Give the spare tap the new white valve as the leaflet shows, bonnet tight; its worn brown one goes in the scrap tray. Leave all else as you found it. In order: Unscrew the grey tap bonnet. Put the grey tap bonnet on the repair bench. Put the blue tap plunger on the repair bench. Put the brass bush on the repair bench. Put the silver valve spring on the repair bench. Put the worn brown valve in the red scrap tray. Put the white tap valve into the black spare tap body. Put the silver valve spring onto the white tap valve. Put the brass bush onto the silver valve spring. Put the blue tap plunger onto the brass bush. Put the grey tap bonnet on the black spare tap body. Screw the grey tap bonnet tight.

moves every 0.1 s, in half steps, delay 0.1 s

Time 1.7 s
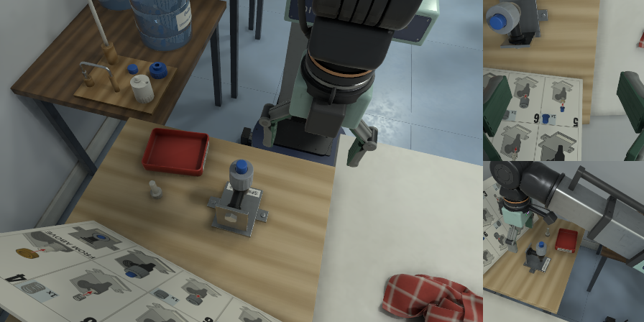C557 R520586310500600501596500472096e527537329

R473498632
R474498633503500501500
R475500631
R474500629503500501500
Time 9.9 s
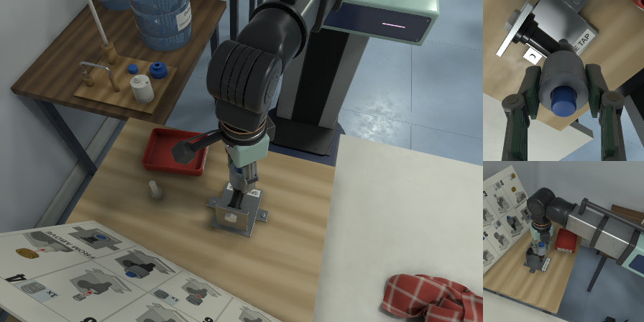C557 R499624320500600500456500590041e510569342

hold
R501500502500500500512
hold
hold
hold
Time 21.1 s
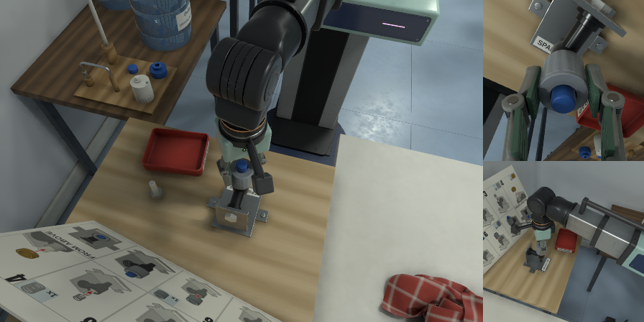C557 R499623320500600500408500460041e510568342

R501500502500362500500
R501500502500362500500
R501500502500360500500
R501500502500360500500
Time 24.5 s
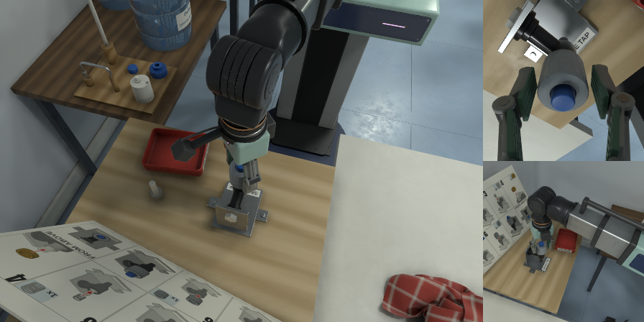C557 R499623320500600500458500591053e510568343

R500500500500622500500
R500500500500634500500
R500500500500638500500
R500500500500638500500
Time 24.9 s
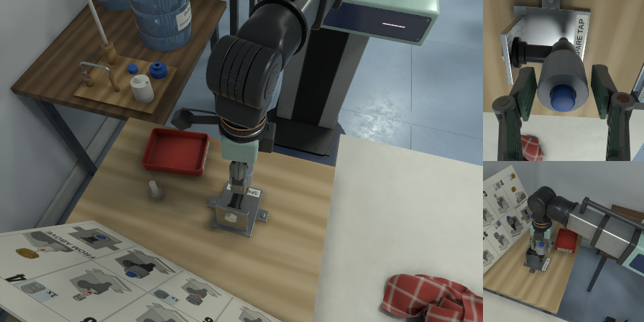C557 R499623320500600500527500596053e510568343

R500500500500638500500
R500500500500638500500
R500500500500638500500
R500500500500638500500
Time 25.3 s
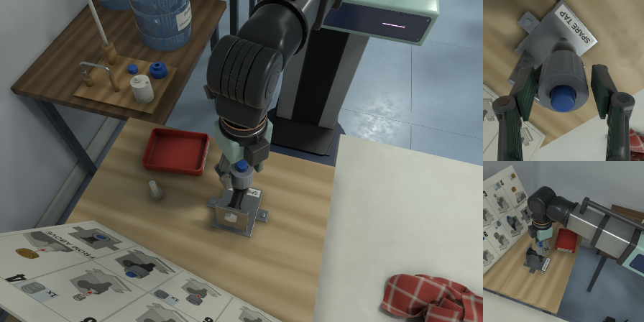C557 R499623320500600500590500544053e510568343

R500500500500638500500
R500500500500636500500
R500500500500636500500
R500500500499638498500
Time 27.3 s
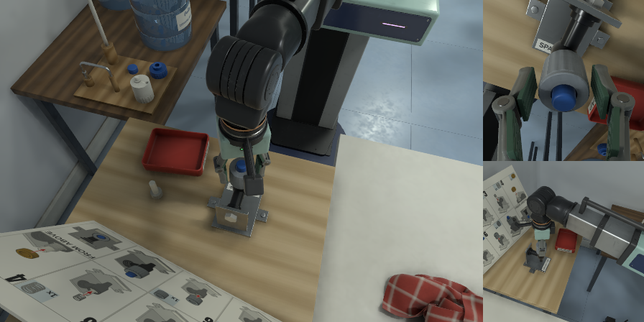C557 R499623320500600500402500482053e510568342

hold
R500500500500500500460
hold
R500500500500492500500
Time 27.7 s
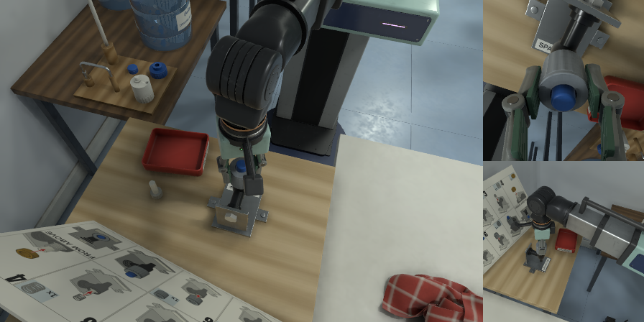C557 R499623320500600500402500482040e510567342

R500500500500454500500
R500500500500410500500
R500500500500378500500
R500500500500366500500
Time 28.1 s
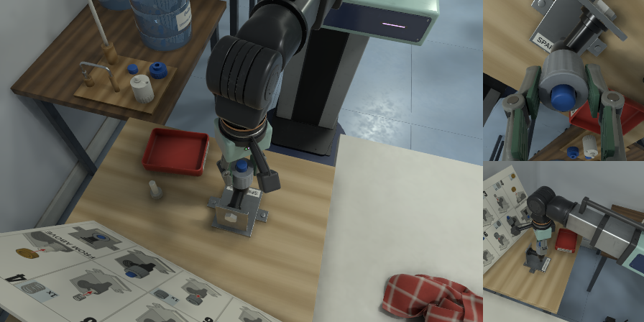C557 R499623320500600500413500451040e510567342

R501500502500362500500
R501500502500362500500
R501500502500362500500
R501500502500362500500
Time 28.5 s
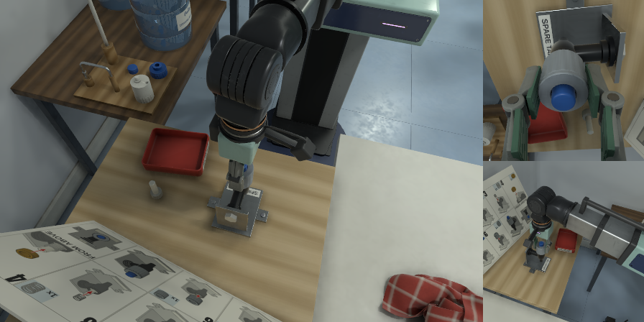C557 R499623320500600500477500403040e510567342

R501500502500362500500
R501500502500362500500
R501500502500362500500
R501500502500362500500
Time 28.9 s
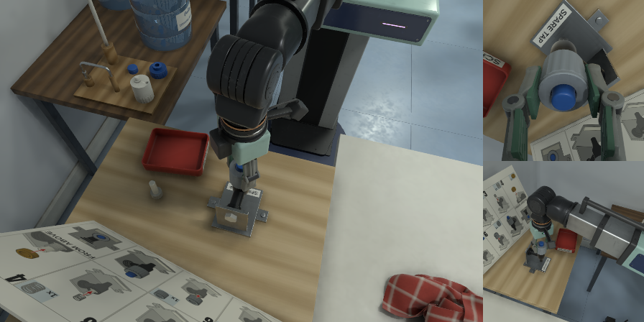C557 R499622320500600500556500417040e510567343

R501500502502362499500
R501500502502362499500
R501500502500362500500
R501500502500362500500
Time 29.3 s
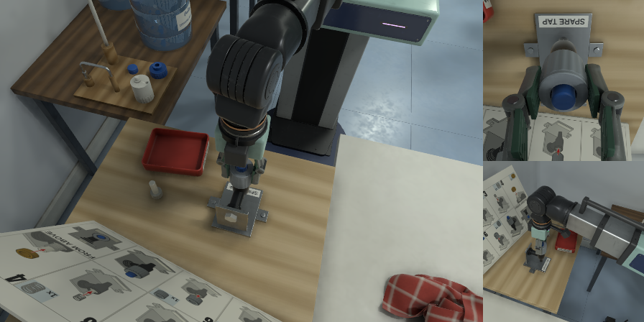C557 R499622320500600500599500486040e510567342

R501498502500362500500
R501498502500362500500
R501498502500362500500
R501496502500362500500
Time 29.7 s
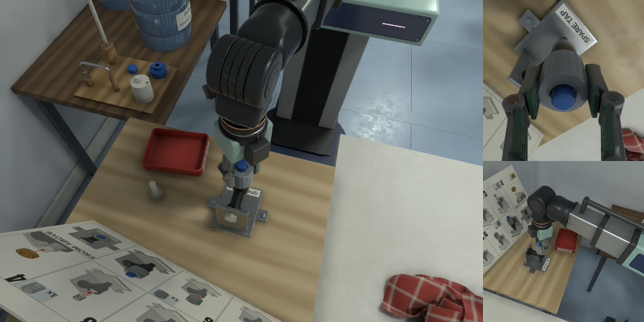C557 R499622320500600500577500563040e510567343

R501496502500362500500
R500496500500362500500
R500498500500362500500
R500496500500370500500
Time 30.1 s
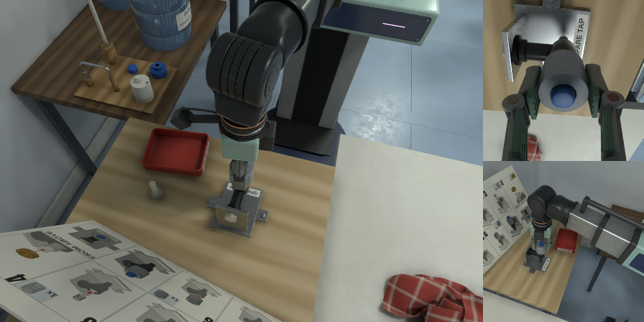C557 R499622320500600500505500600040e510567343

R500498500500408500500
hold
R500500500500484500500
hold
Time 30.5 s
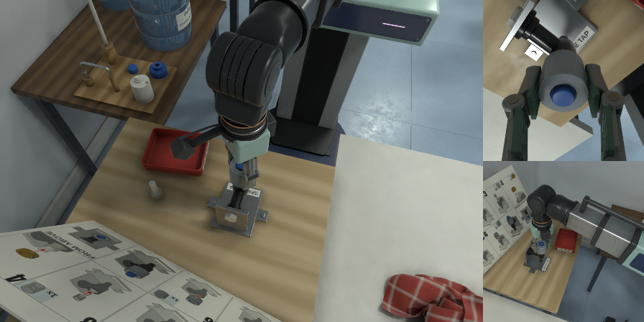C557 R499622320500600500456500590040e510567343

hold
R500482500500500500508
R500464500
R500448500500502500500
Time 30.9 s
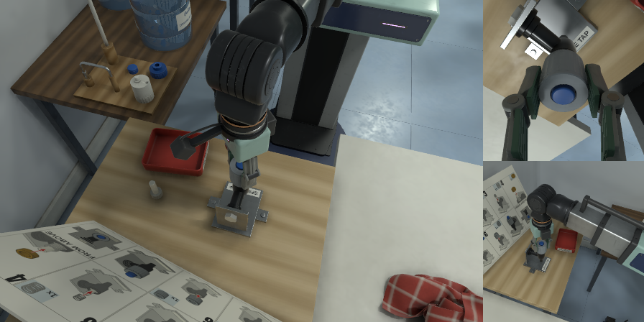C557 R499620320500600500455500589040e510566343

R500440500500508500500
R500438500500530500500
R501438497500554500500
R508448483500570500500
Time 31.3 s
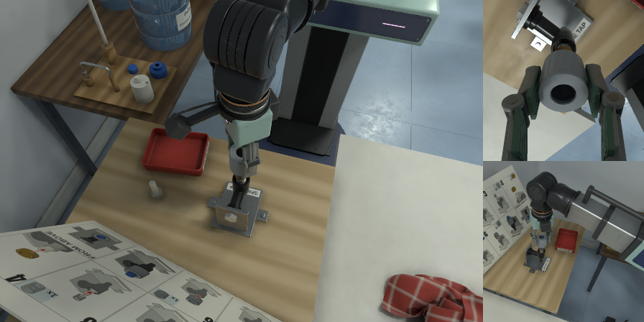C557 R499611320500600500461500592041e510558343

R518460468500576500500
R528476454500578500500
R531490448502578499500
R532502445502578499500
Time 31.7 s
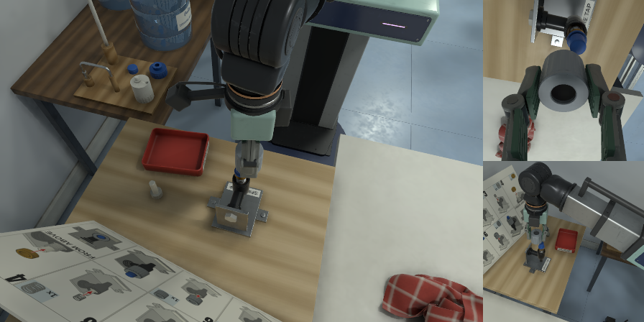C557 R502603315500600500509500600041e512551338

R532508445500578500500
R533512447500578500500
R533514447500578500500
R532520445500578500500
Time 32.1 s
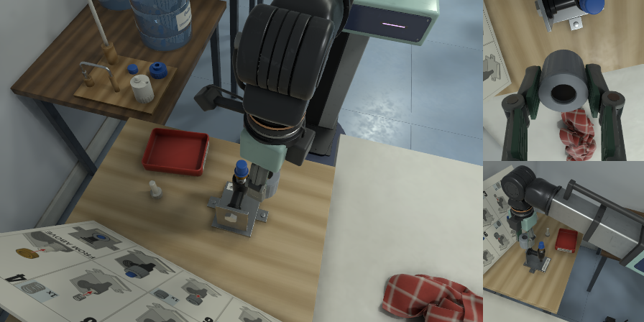C557 R508604305500600500554500584041e516552329

R532528445500578500500
R532540445498578501500
R530554446498578501500
R530576449499578498500
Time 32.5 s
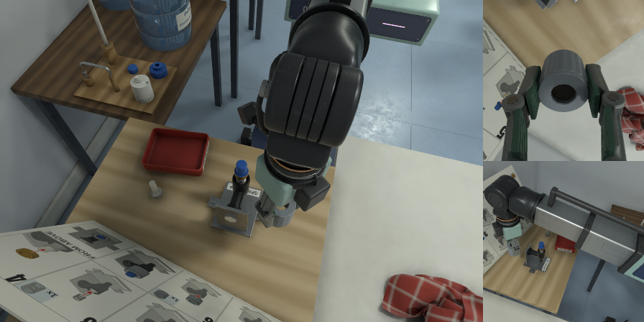C557 R514610296500600500586500551041e521555320

R528598454499580498500
R521612466499580498500
R514616480500578500500
R505598490500570500500
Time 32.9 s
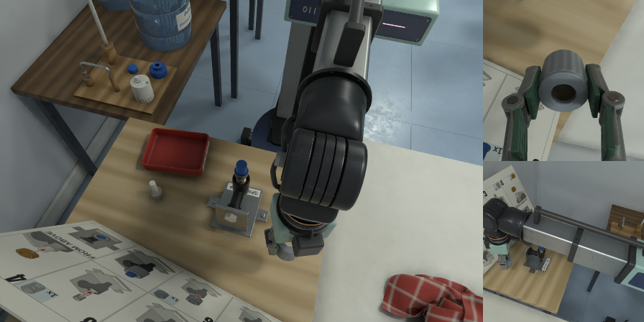C557 R518624289500600500599500511041e524569312

R502578496500560500500
R500556500498538501500
R500540500
R500524500500506500500
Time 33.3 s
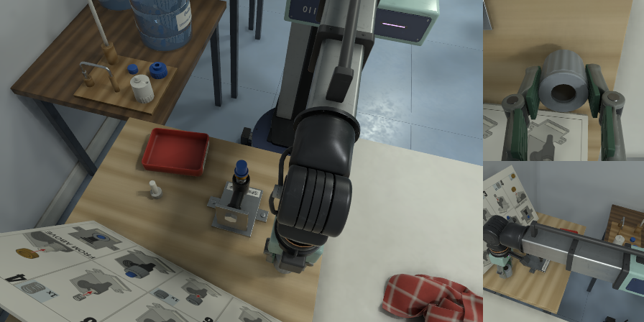C557 R518641287500600500596500473041e525582311

R500510500
hold
hold
R500506500
R500510500
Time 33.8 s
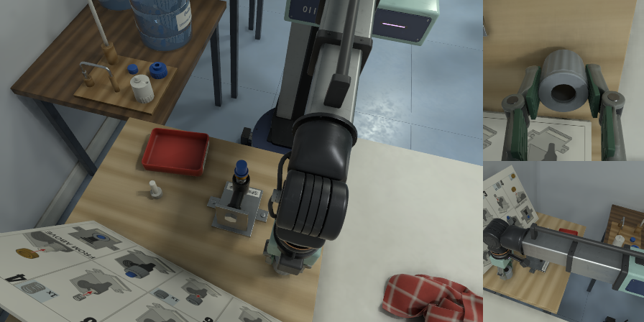C557 R518643287500600500596500471041e525584311

hold
R500506500
R500508500
R500514500
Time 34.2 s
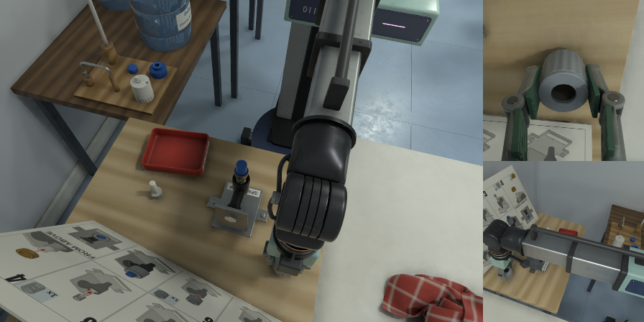C557 R518644287500600500596500471041e525585311

R500512500
R500508500
hold
hold
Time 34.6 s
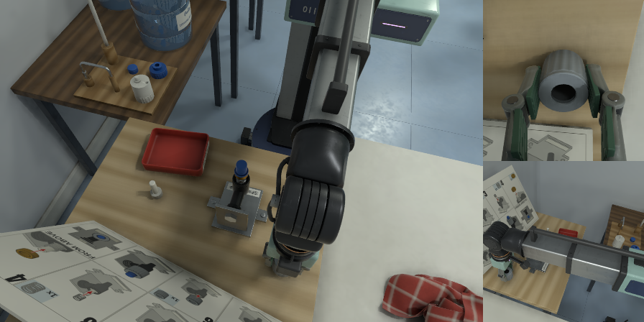C557 R518646287500600500596500471041e525587311

R500500500500500500515
hold
hold
hold
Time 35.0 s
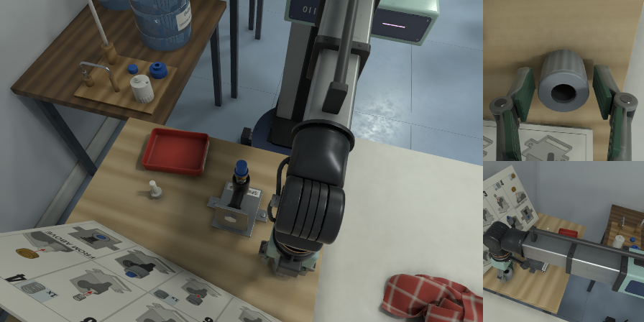C557 R518646287500600500596500471056e525587311

R500498500
R500488500
R500474500
R500458500
R498444501500500500496
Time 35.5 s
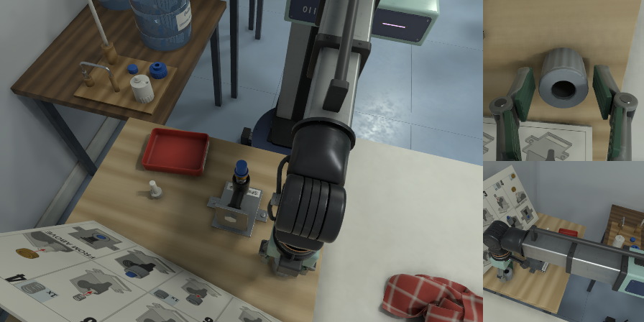C557 R518644287500600500596500471056e525586311

R498424504
R495406508500500500492
R489394521
R480392533500500500496
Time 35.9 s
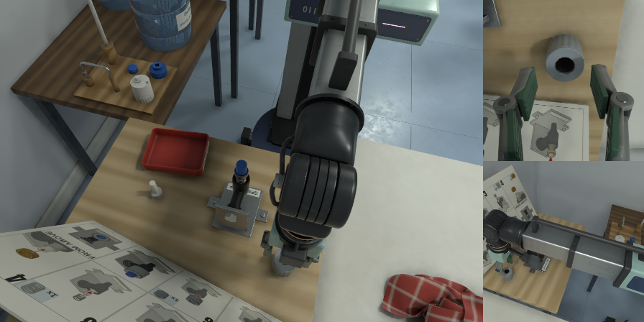C557 R518632288500600500596500471048e525575312

R468400555
R459414570500500500496
R450434587
R444454596500500500496
